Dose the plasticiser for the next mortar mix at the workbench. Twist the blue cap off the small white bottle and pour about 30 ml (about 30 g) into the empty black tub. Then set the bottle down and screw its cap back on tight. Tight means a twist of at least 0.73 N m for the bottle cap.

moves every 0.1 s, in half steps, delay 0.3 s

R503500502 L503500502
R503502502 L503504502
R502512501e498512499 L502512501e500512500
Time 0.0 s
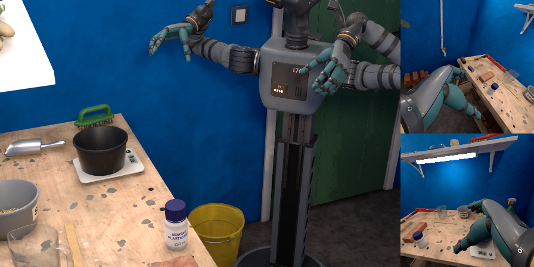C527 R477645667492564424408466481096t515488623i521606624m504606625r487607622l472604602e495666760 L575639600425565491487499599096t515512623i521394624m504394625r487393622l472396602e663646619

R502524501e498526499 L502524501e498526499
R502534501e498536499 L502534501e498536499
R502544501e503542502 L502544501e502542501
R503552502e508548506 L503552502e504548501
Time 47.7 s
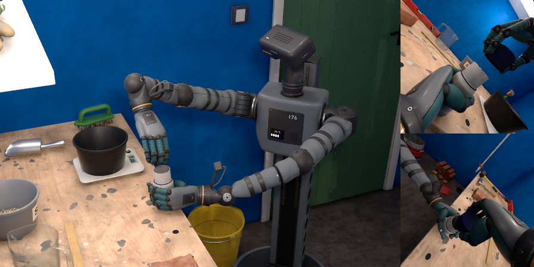C527 R468701603500600499548499413047t514518624i521580626m503580625r487573622l472574609e485681671 L465727606418498557556510582023t515476622i520430624m505445624r488443619l472432608e579716619

R470532510500530500500 Lt499512502i500484502m500483500r500484502l501489500
R470544510500532500500 Lt500520502i501475501m499472501r500479502l501483501e495508504
R470552510500532500500 Lt500521501i501477501r500475502l501485500
R471554509500532500500 Lt500518500i500482499m499476500r500478500l500487497
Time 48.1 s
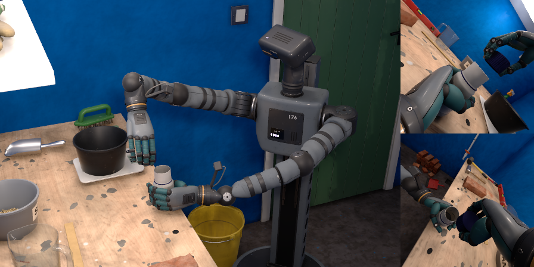C527 R460703604500600500523500403047t514518624i521580626m503580625r487573622l472574609e481683678 L465728606417498556556510582030t515479622i520428624m506441624r488439619l472428608e579718619

R470556507499532502500 Lt500509500i500492500m499484500r500483500l500489495
R468556509499530502500 Lt500503500i500499500l499490495e496508505
R468556509500530500500 Li500503501
R468556509500532500500 Li500504500l499496498
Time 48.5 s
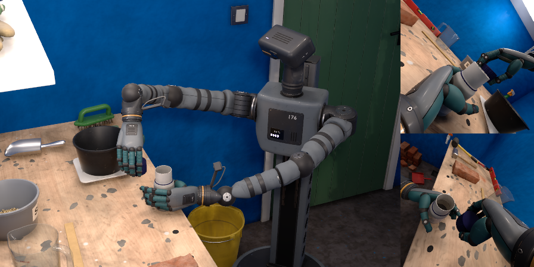C527 R452714606500600500499500400047t514518624i521580626m503580625r487573622l472574609e475689686 L465728606417498556556510582081t515502624i521400625m505412626r488411622l473409608e579719619

R471554509500530500500 Li500503500l499498499
R474550508499528502500
R482546507499520502500 Le496508505
R494540505500510500500e498508499
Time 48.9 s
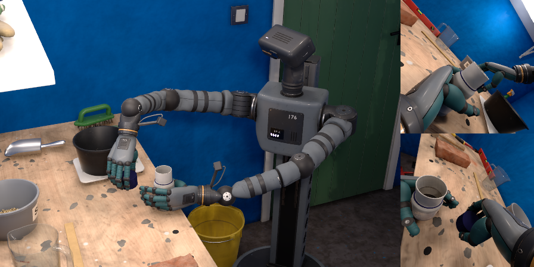C527 R444727607500600500475500403047t514518624i521580626m503580625r487573622l472574609e473695691 L465728606418498557556510582089t515505624i521400626m504402626r487402622l473403606e580720619

R500534503
R503524502t503538488i499476495m502485497
R503514502t501514498i500492499m501495499
Rt500499500i500501500m500501500r500501500l500501500
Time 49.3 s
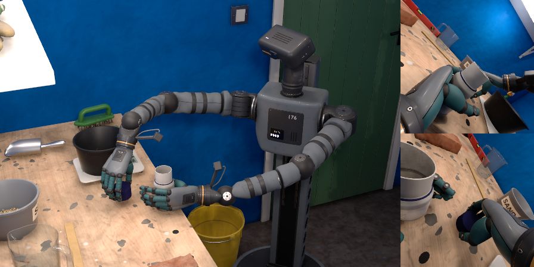C527 R440736608500600500461500408047t514518624i521580626m503580625r487573622l472574609e472698693 L465728606417498556556510582088t515505624i521401625m504402626r487402622l473404606e580721619

Rt500499500r500502500l500502500
Rt500499500i499502500m499502500r500503500l500503500
Rt500499500i500502500m500502500r500503500l500503500
Rt500495499i500505500m500506500r500507500l500507500
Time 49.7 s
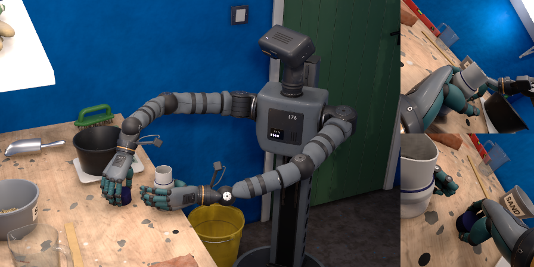C527 R439741609500600500460500408049t514517625i522580626m504581626r487573622l472574609e471699694 L465728606418498556556510582088t515505624i521401625m504402626r487402622l473404606e580721619

Rt501488499i500511500m501510500r500512500l500512500
Rt501486500i500514500m501514500r500516500l500514498
Rt501490500i500509499m501509499
Ri500502499m500503499l500505498
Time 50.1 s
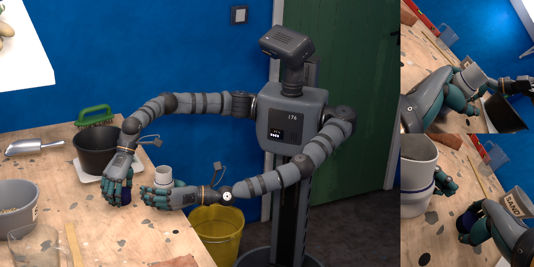C527 R439741609500600500460500408058t514512624i521585626m503586626r487579622l472581609e471699694 L465728606417498556556510582088t515505624i521401625m504402626r487402622l473404606e580721619

Ri500497500m500497500
Rt500501500i500497500m500496500
Rt500501500
hold
hold
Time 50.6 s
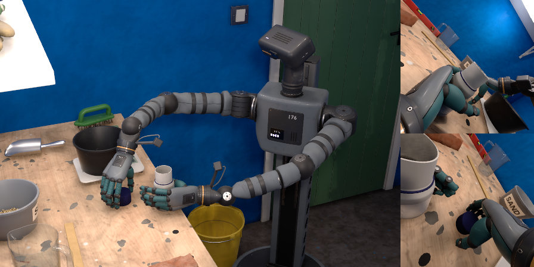C527 R439741609500600500460500408079t515501624i521594625m504594625r487593622l472594607e471699694 L465728606418498556556510582088t515505624i521401625m504402626r487402622l473404606e580721619

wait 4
L506498505
hold
L508498503
hold
hold
R503480502 L518496496
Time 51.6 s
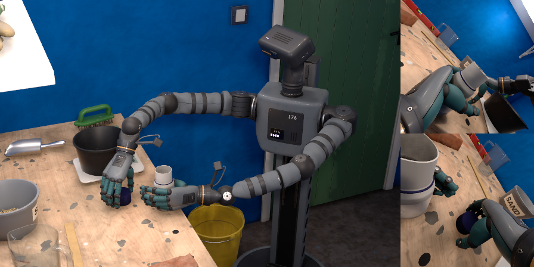C527 R439741609500600500460500408076t515501624i521593625m504592625r487593622l472594607e471699694 L465728606418498557556510582088t515505624i521401625m504402626r487402622l473404606e580721619

R503460502 L531496485
R507442500498500499500 L542494476
R509434502495502496500t500498500i500502500m500502500r500502500l500502500 L549494474
R511438505488508493500t500492500i500507500m500507500r500508500l500506498 L550494472
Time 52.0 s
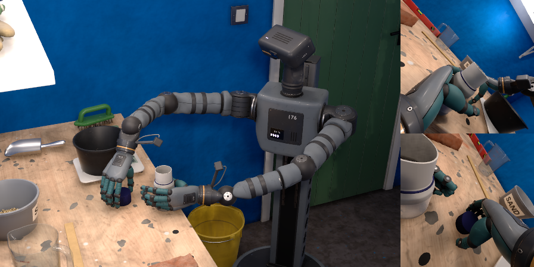C527 R439741609500600500460500408076t515501624i521593625m504592625r487593622l472594607e471699694 L465728606418498557556510582088t515505624i521401625m504402626r487402622l473404606e582721618

R517450507480512490500t500488499i500511499m500512500r500511500l500509496 L550492472
R520464510475514487500r500509499 L552492474
R521476508473514483500 L556492474
R522482507473514483500t500499500i500501500 L562488476
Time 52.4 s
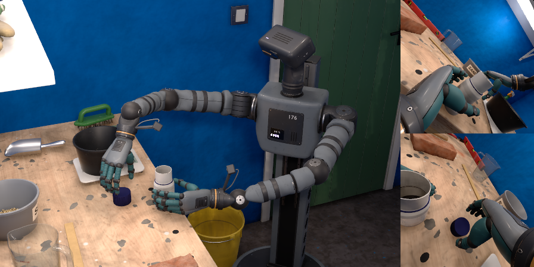C527 R441727608503600495458497409081t515499624i521595625m504595625r487595622l472596606e472695694 L476727599417498556556510582088t515505624i521401625m504402626r487402622l473404606e591720612

R524484508473516483500 L568486478
R524484508472516484500 L570484482
R524486508472516484500 L566484484
R524486508473514483500 L551488488
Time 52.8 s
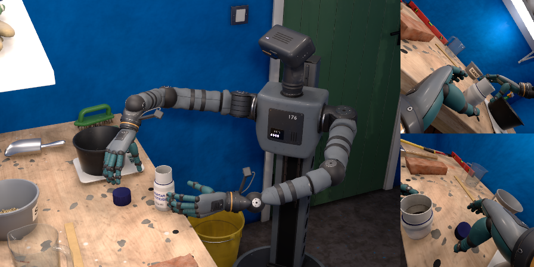C527 R445720609513596474447485417096t515489623i521604624m504604625r487604621l472603603e470697704 L487725593417498556556510582088t515505624i521401625m504401626r487402622l473404606e602718606

R522484507473514483500 L536492492
R522486507473516483500 L520496497
R524486508472516484500
R524486508472514484500
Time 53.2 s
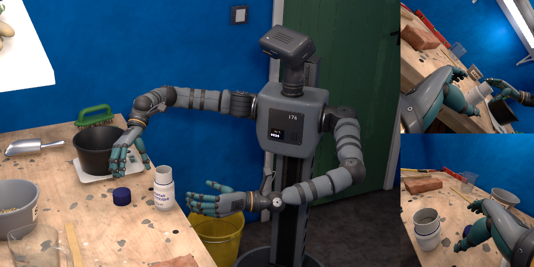C527 R450717610519587455436476427096t515490623i521604624m504604625r487604621l472603603e470701714 L500722589417498556556510583088t515505624i521401625m504401626r487402622l473404606e615715603

R525486506471514481500
R525486506471516481500
R525488506473516483500 L503498502
R526488505473516483500
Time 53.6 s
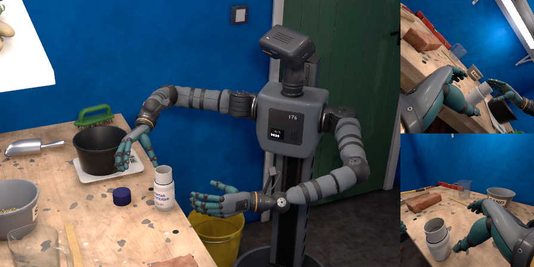C527 R454714610523573435425471441096t515490623i521604624m504604625r487604621l472603603e472704722 L503721588417498556556510582088t515505624i521401625m504401626r487402622l473404606e617714603

R526488505473516483500
R526486505472514484500
R525486506470514483500
R525486506471516481500
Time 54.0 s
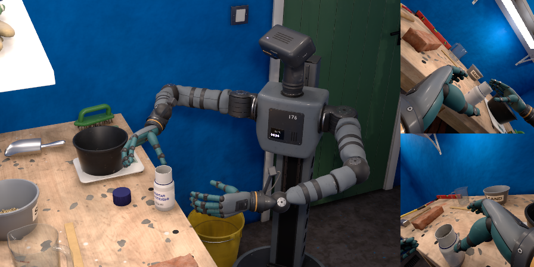C527 R460710611522552417414471459096t515490623i521604624m504604625r487604621l472603603e473705727 L503721588418498557556510582088t515505624i521401625m504401626r487402622l473404606e617714603

R525486503471516481500
R526486502472514484500
R526486502473514485500
R520490503481510489500
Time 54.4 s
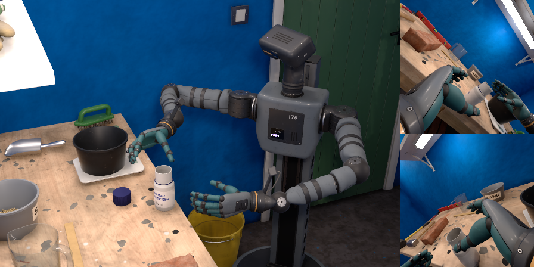C527 R465706612517530406406475475096t515490623i521604624m504604625r487604621l472603603e473706729 L503721588417498556556510582088t515505624i521401625m504401626r487402622l473404606e617714603

R513494502488506493500
R506496502494504495500
R509496502495502496500
R513494499494502498500
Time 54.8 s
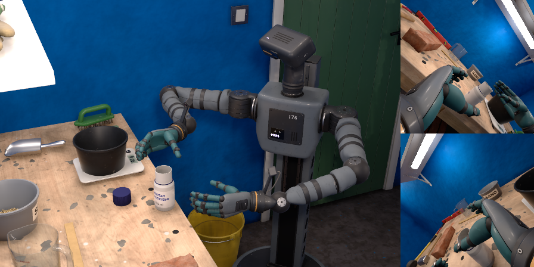C527 R469703612509511401402482489096t515490623i521604624m504604625r487604621l472603603e472706725 L503721588417498556556510582088t515505624i521401625m504401626r487402622l473404606e617714603

R511494498494502498500
R506496502494504495500
R506498505492504494500
R509496504489506495500e500540483
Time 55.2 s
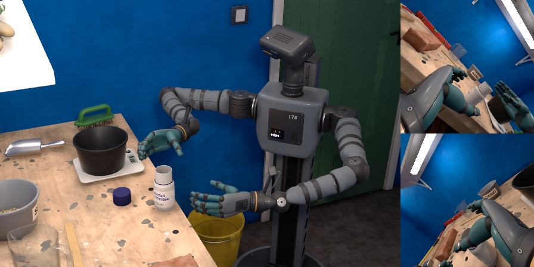C527 R471702612507506400401485492096t515490623i521604624m504604625r487604621l472603603e472707723 L503721588417498556556510582088t515505624i521401625m504401626r487402622l473404606e617714603

Re501542486
R504498501497502498500
hold
hold
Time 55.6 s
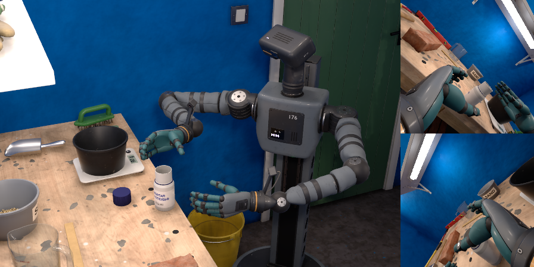C527 R472701612504499400401488496096t515490623i521604624m504604625r487604621l472603603e472712721 L503721588417498556556510582088t515505624i521401625m504401626r487402622l473404606e617714603

hold
hold
L502500501
L500500500
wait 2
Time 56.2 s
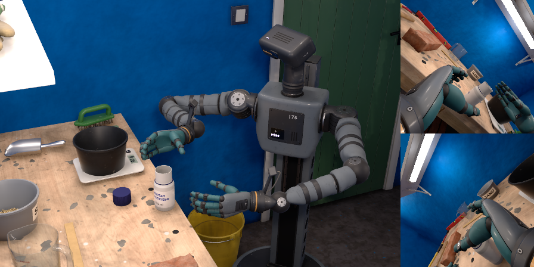C527 R472701612503498400401489497096t515490623i521604624m504604625r487604621l472603603e472715720 L503721588417498556556510582088t515505624i521401625m504401626r487402622l473404606e617714603

hold
R503514500
R502534497e502528497
R503554492e508554493
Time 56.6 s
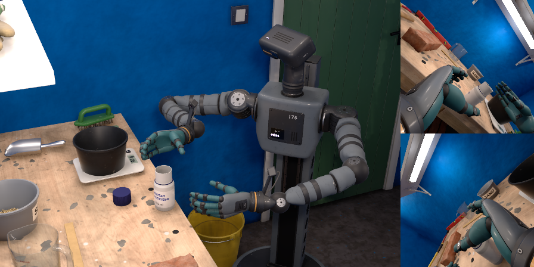C527 R472701612503498400401489497096t515490623i521604624m504604625r487604621l472603603e472715720 L503721588418498557556510582088t515505624i521401625m504401626r487402622l473404606e617714603

R504568491e514566488
R504574488e519572491
R503572485e525576489
R505558474e531582478
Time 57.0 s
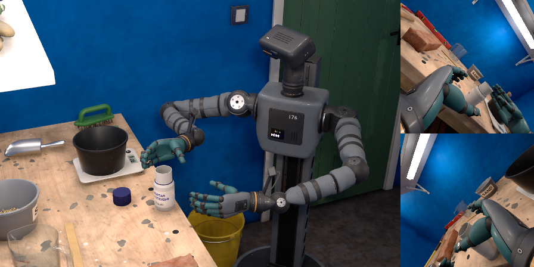C527 R472710611503498400401489497096t515490623i521604624m504604625r487604621l472603603e473720720 L503721588417498556556510582088t515505624i521401625m504401626r487402622l473404606e617714603

R504542461t500506501i500494501m500497500r500496500l500498501e536582462
R504524451t500512501i500488501m500491500r500490500l500494503e534570450
R504510448t500513501i500487501m500487501r500487500l501492504e530552445
R505502456t500505500i500495500m500488500r500494500e530540450
